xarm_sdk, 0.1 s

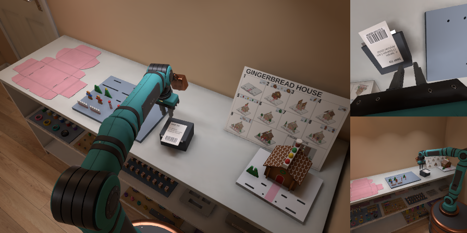R 557 1 122, 10 -4 -99, 24 97 -1, 25. Camera -227 -277 959, 66 21 -72, 25 -97 -5
arm.set_servo_cartesian([557.3, 1.5, 121.5, -179.2, 6.2, 166.3])
arm.set_gripper_position(194)

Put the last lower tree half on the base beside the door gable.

arm.set_servo_cartesian([590.5, 83.0, 121.1, -179.8, 7.6, 148.3])
